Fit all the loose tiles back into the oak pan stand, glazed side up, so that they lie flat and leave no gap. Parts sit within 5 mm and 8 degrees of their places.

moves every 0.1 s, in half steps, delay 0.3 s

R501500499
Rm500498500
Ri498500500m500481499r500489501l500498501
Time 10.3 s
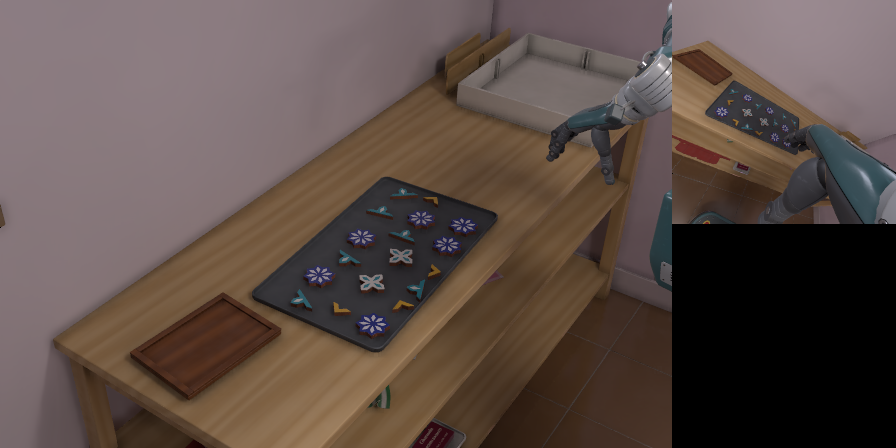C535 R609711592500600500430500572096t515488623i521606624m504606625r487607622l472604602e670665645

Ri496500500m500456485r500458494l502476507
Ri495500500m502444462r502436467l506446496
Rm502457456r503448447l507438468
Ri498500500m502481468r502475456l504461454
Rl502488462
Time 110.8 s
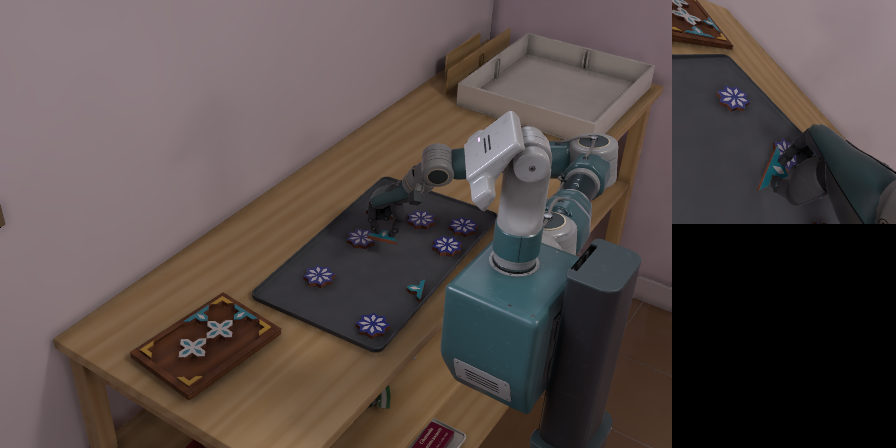C535 R523800660498600501404498529007t515530624i516561625m507544565r491541558l479541552e629741646

R420500411500464500500e415502522
R420498411500464500500m500501499r500502499
R418498409500464500500
R418498409499464501500
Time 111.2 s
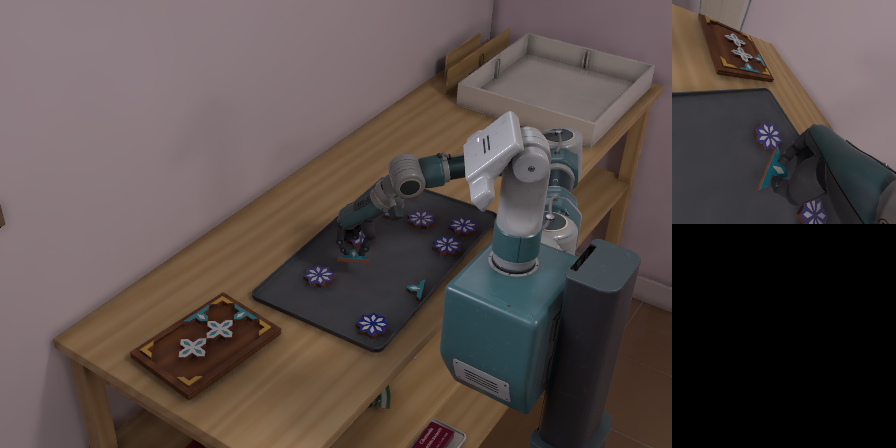C535 R506800641498600501400498501007t515530624i516561625m507544563r490542556l478542551e611741652

R420498411499462501500
R420498411500462500500e397502493
R420498411500464500500e391500484
R418498409500464503500e394510476
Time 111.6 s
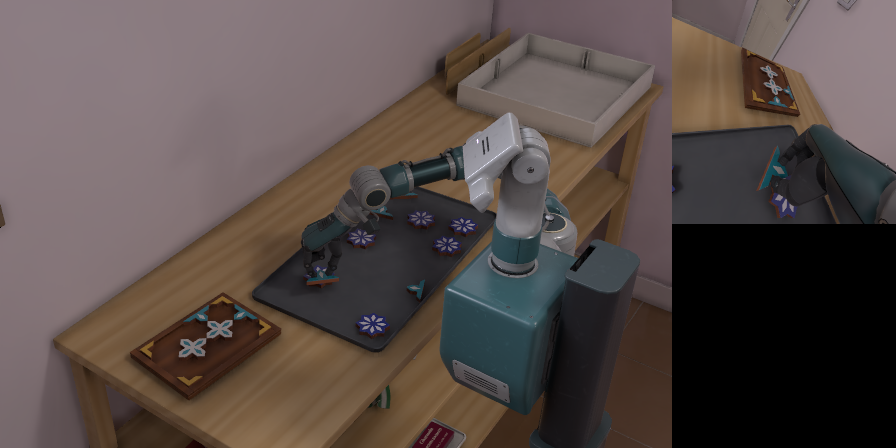C535 R487800622499600500404499474007t515530624i516561625m507545563r490543556l478542551e589743653

R420500411500464503500e394516467
R420500411499464501500e394514459
R420502411500464500500
R428506419500468500500
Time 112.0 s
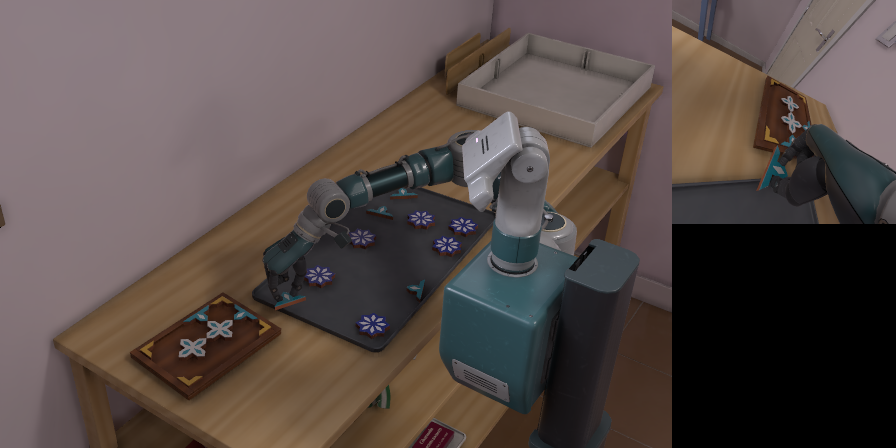C535 R469800604498600500414498448007t515530624i516561625m507545563r490543556l478542551e565744648

R442514433499474501500
R461516455500482503500
R479518473501490501500
R492512486
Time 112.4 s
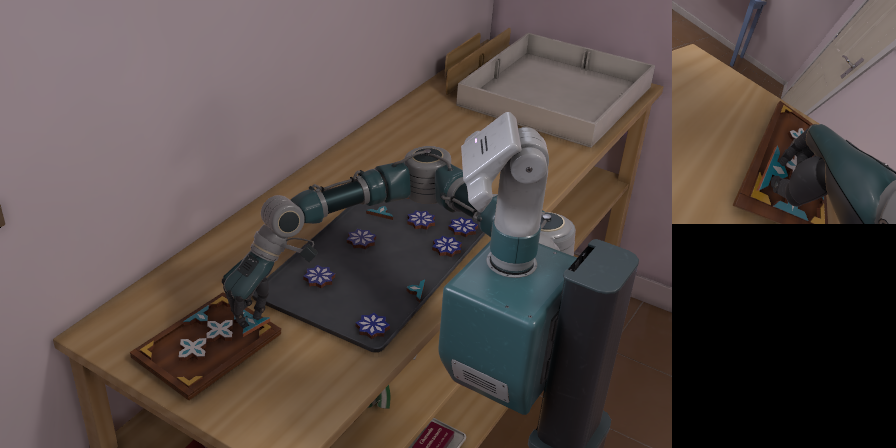C535 R453802587499600499429498429007t515530624i516561625m507545563r490543556l478542551e544748637

R497506494500498500500
hold
hold
hold
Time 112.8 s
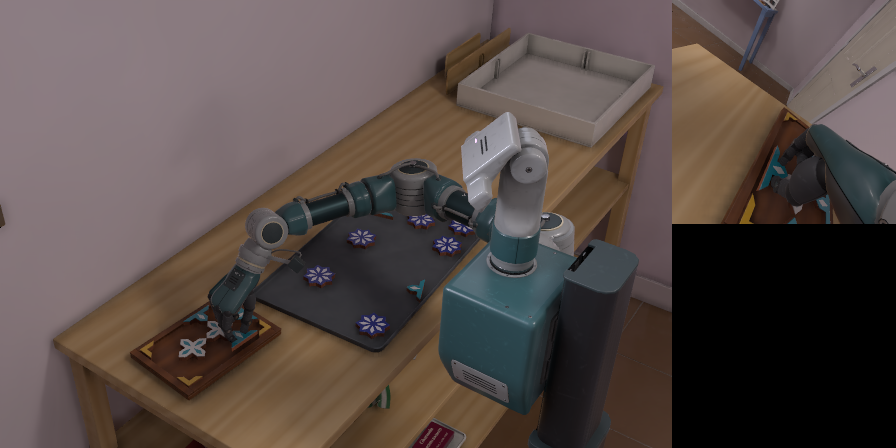C535 R450805584499600499433499426007t515530624i516561625m507545563r490543556l478542551e540751634

R500506497500502503500t502513496
R501512496500504503500
R503514494
R503510494e494498497
R501508496
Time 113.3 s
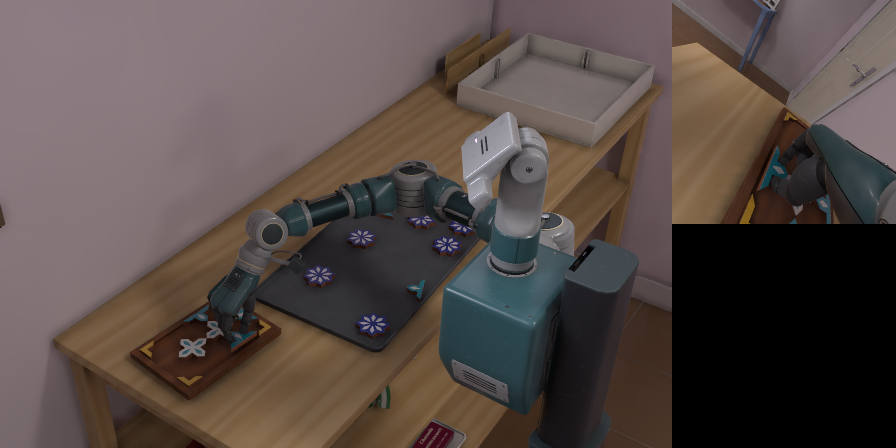C535 R450806584498600499432498426007t516531624i516561625m507545563r490543556l478542551e541752634

R503506497
hold
hold
hold
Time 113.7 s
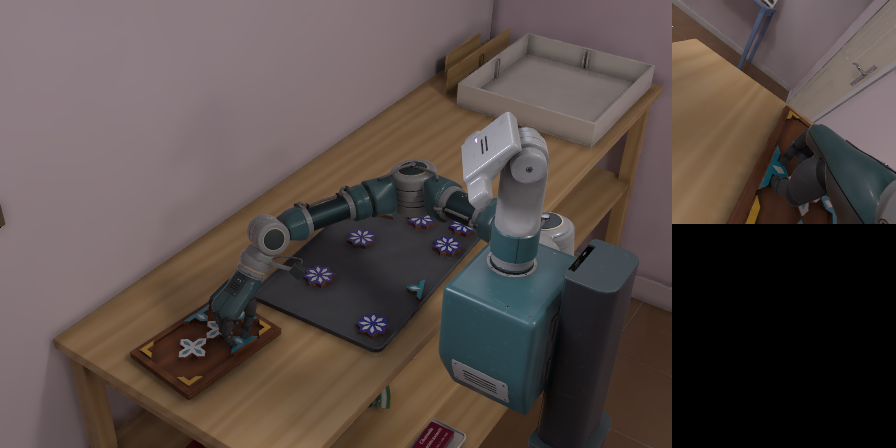C535 R450808583498600499432498427007t516531624i516561625m507545563r490543556l478542551e541752634

R500500497t501506499i501494499
Rt500501500i500499500
Rt500499500i500501500
Rt500498500i500501500
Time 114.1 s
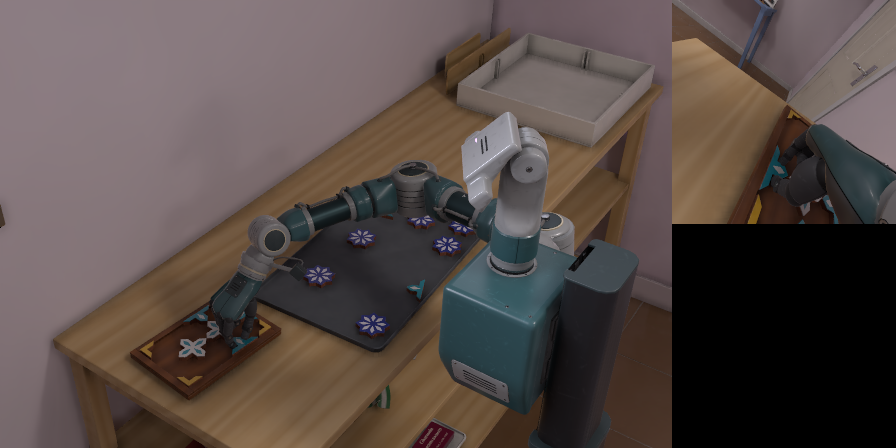C535 R451808583498600499432498427007t516531624i516561626m507545563r490543556l478542551e541752634

Rt500498500i500502500
Rt500497500i500502500
Rt500494500i500507500m500499504r500498504l500499503
Rt500495500
Rm499500507r500498507l501498506
Rm499500506r500500504l500499503
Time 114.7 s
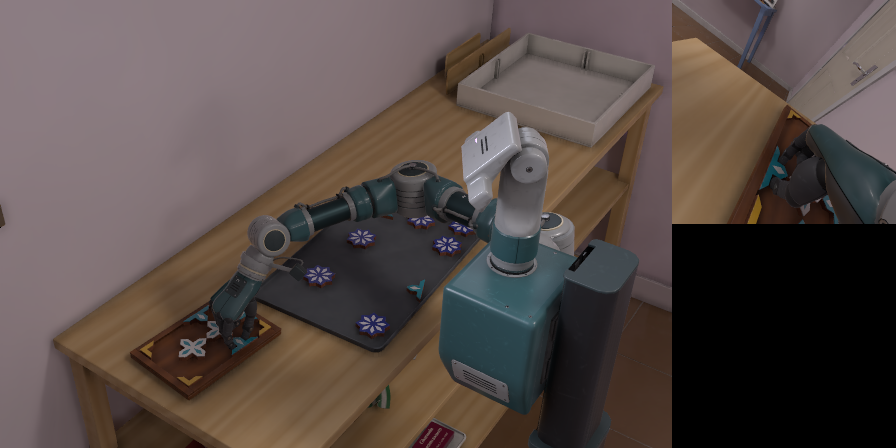C535 R450808583498600499432498427011t515528624i516564626m507545563r490543556l478542551e541752634

Rm500500506r500500504l500500503
Ri499500499m500500502r500500502l500500502
R500490497m500500502r500500502
R501476499m500500502r500500502
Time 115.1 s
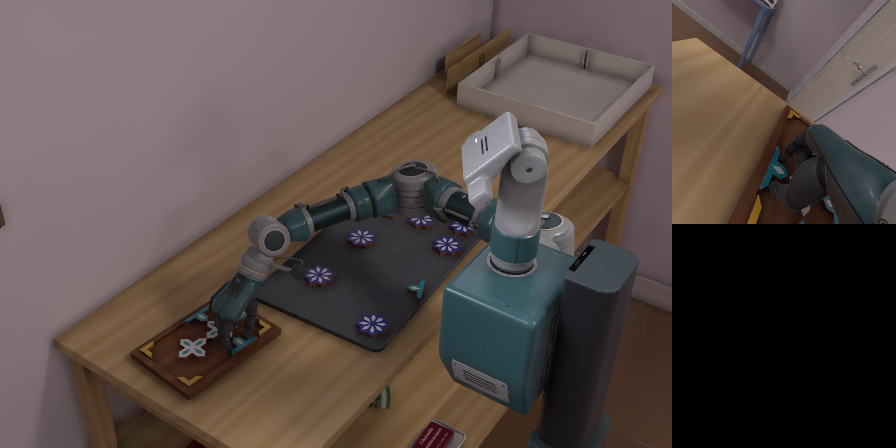C535 R450808583498600499432498427019t515523624i516570626m506544570r490541562l478540556e541752634

R510466513501504499500l501500501
R527462538501512499500r500499501
R544468567500520500500r500499501
R559482591500526500500l500499501e585482554
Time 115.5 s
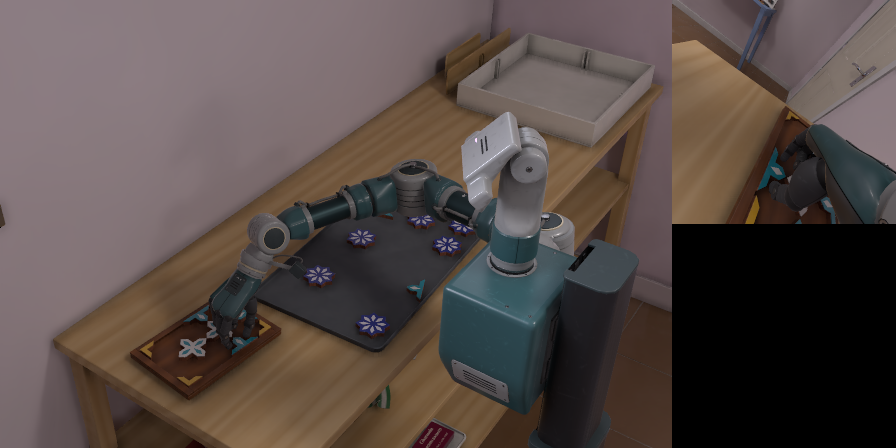C535 R450806583498600499432497427019t515523624i515570625m506544573r490541565l478540558e541751635

R569494604500530500500e599482554
R570498608500532500500
R569498606499532499500
R569500604500532497500
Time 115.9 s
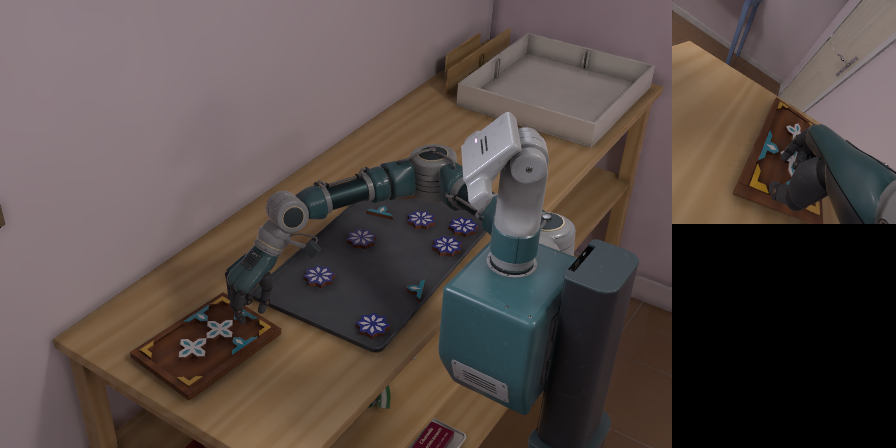C535 R461800600498600500421498439019t515523624i515571625m506544574r490540566l479539559e559745646

R570502605501532499500e597492522
R569500606501532499500e590490515
R569498606500532500500e590494509
R569500606500532500500e585496503
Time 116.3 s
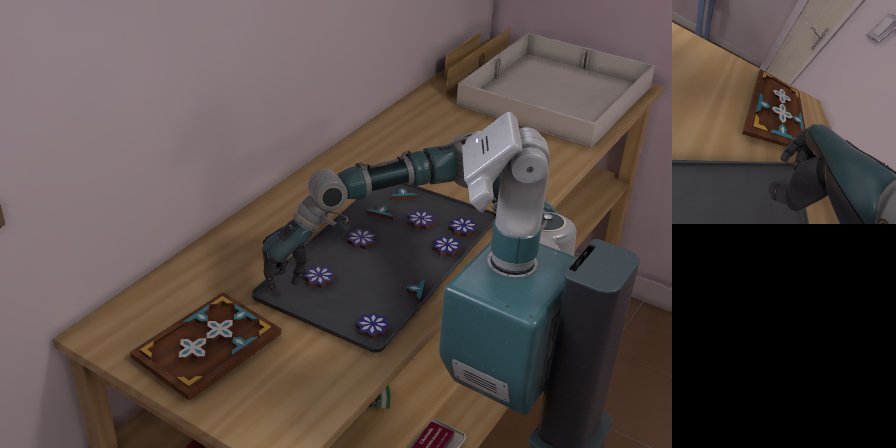C535 R475800620498600499410498457019t515523624i515571625m506544574r490540566l478539560e576745652

R569500606501532499500
R569498606501532499500
R569500606500532497500
R569498606500532497500
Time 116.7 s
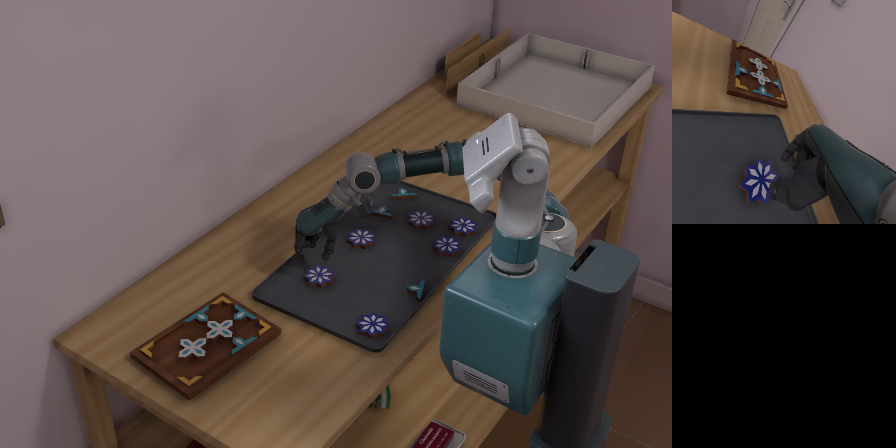C535 R492800647497600500401498483019t515523624i515571625m506544574r490540566l478539560e600743653

R569498606501530499500
R569498606501532501500e547494490
R569500606500532500500e538494490
R569502606501532499500e527496493
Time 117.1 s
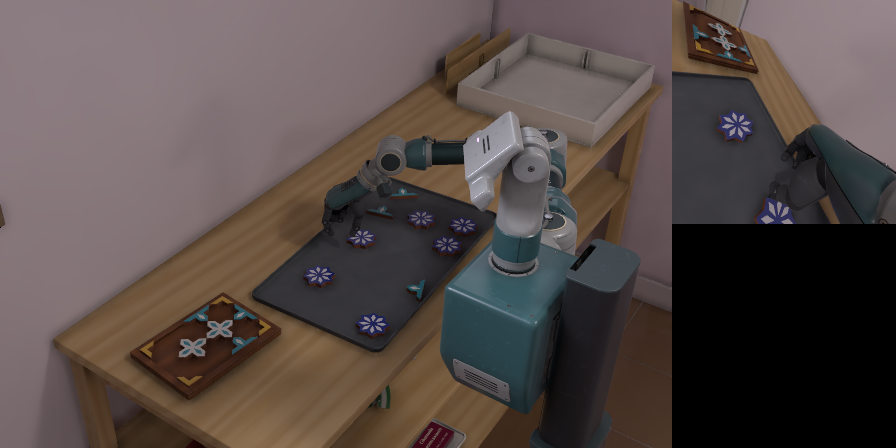C535 R508800670499600500400499507019t515523624i515571625m506544574r490540566l478539560e613743651

R562508596501528499500
R551514577501524499500
R534518551501516499500
R518518527501510501500
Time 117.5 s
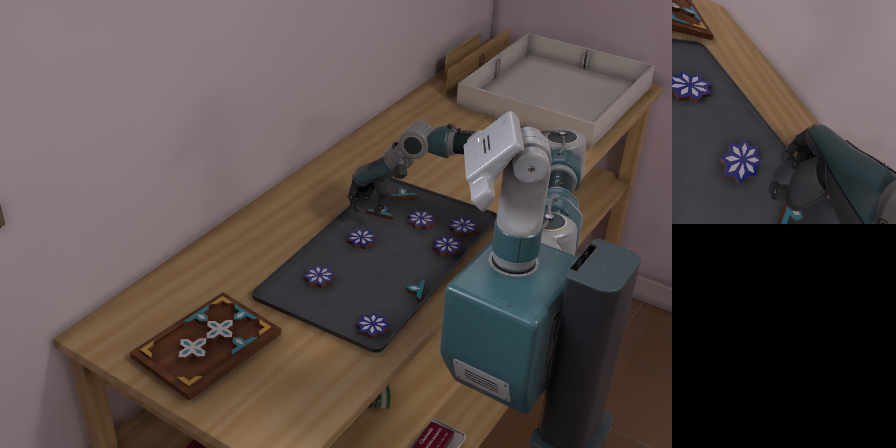C535 R523800693499600501405499530019t515523624i515571625m506544574r490540566l478539560e619742650

R508514509
R504506501
hold
hold
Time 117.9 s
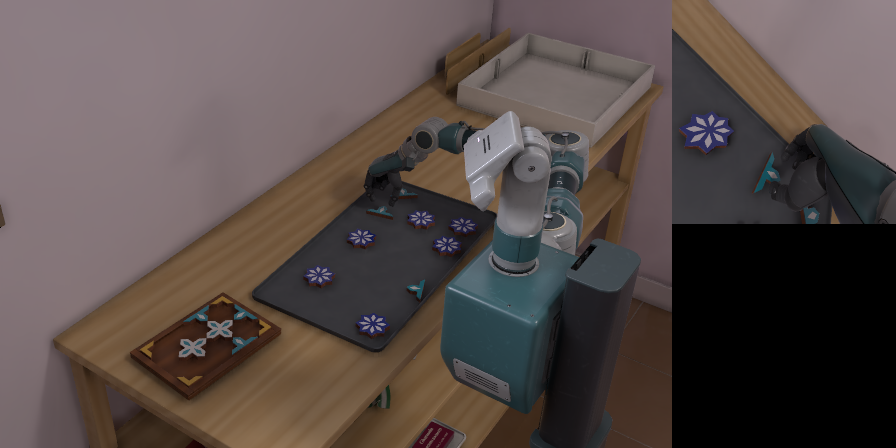C535 R529804703499600501408499540019t515523624i515571625m506544574r490540566l478539560e619743649

hold
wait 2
R500498494
hold
hold
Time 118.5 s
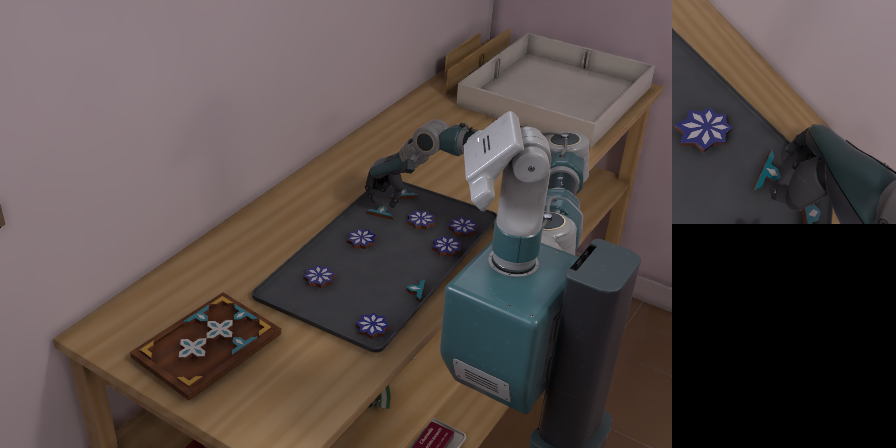C535 R530805704499600501408499540019t515523624i515571625m506544574r490540566l478539560e619743649

hold
R501514499
R501528499
R500526497
R500514497
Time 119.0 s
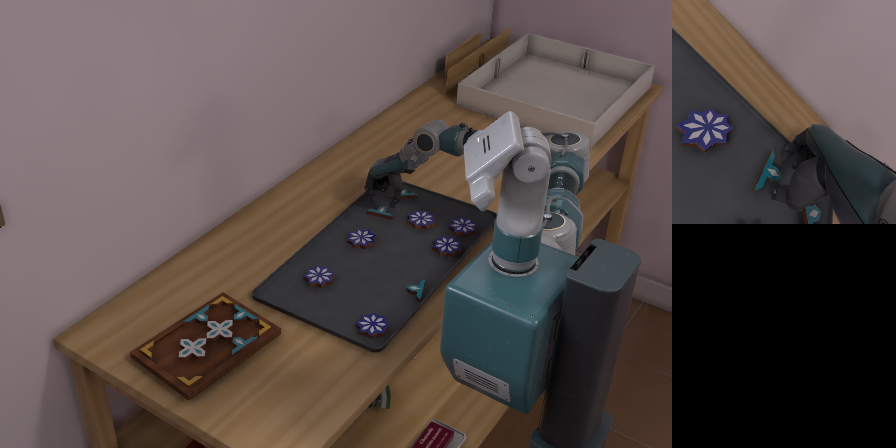C535 R529805704499600501408498540019t515523624i515571625m506544574r490540566l478539560e619744649

hold
hold
hold
Rt500505500i500496500
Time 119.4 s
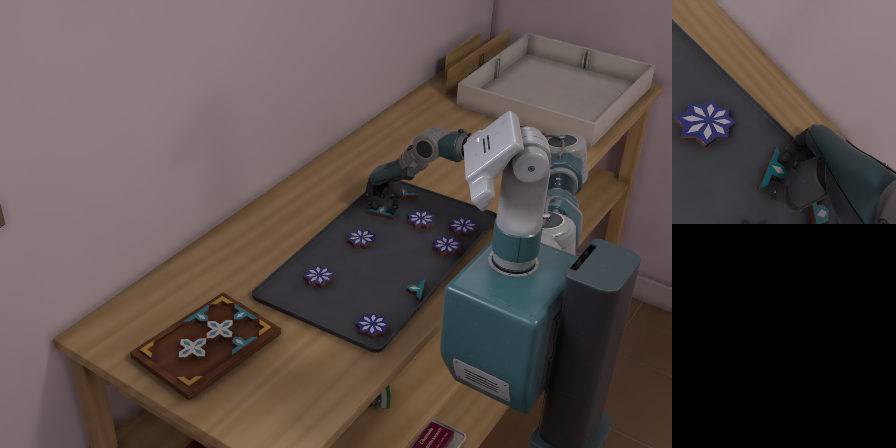C535 R530810704499600501408499540019t515523624i515571625m506544574r490540566l478539560e619745650

hold
Rt500505500
Rt500505500i500496500
Rt500504500i500496500
Rt500504500i500496500
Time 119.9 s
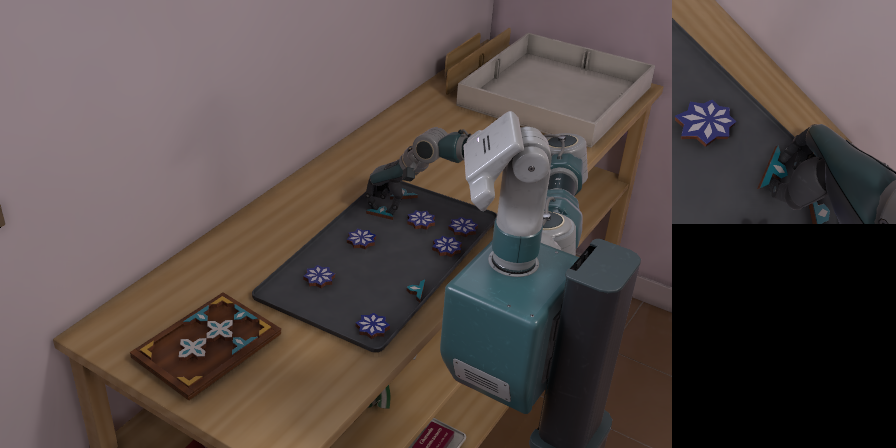C535 R530810704499600501408499540013t515527624i515568625m506544574r490540566l478539560e619745649

Rt499504500i500496500
Rt500501500i500499500
Rt500505498i501495498m500500499r500500499l500500499
Rt501509497i502491497m500500497r500500497l501500497
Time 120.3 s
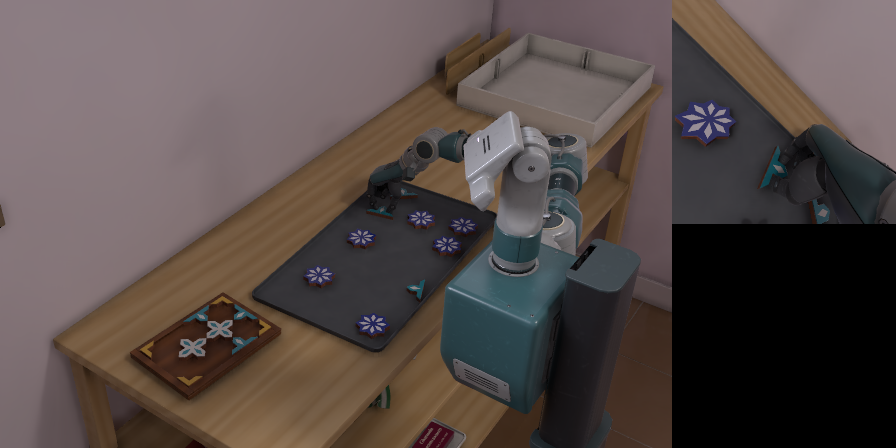C535 R530810704499600501408499540007t515531625i515564626m506544574r490540566l478539560e619745649

Rt501511497i502489497
Rt501511497m500500497r500500497l501501497
R500490497m500500497r500500497l501501497
R499476496m500500497
R490460484m500500497r500500497l500500498
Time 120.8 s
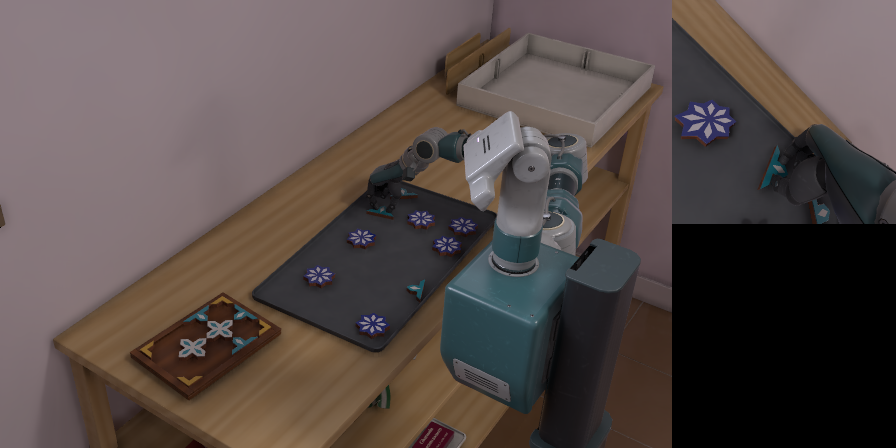C535 R530810704499600501408499540006t515532624i516563625m507544571r490540563l479539557e619745649

R475450463501502499500m500500497r500500497l500500498
R454456436501504499500
R434474413500506500500m500500497r500501497l500501498e482486507
R421488398500506500500
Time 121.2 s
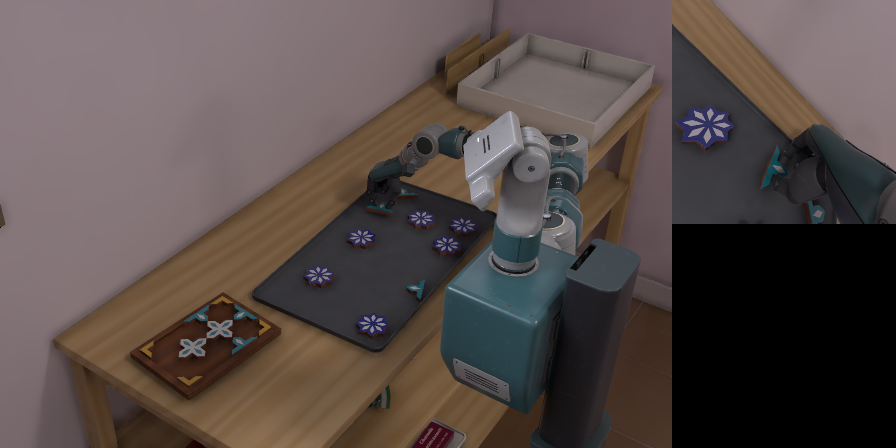C535 R528804702499600501408498540006t515532624i516563625m507544568r490540560l479540554e619743649

R417494394500506500500
R418500392500508500500t502510497m500501498r500501499l500501499
R420500394500508500500
R420498394500506500500
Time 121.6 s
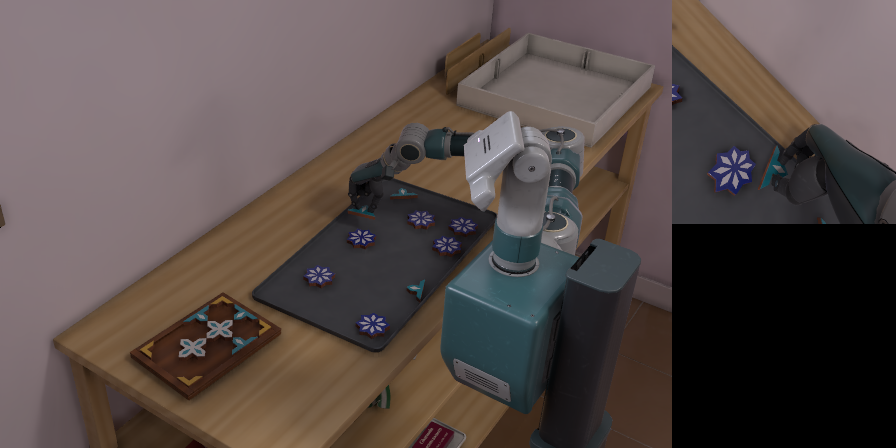C535 R513799684499600502410499544006t515532624i516563625m507544565r490541557l479541552e613741651

R420498394499506501500t501510497r499502499e417498507
R420498394499508501500
R420498394500508500500
R418498392500506500500
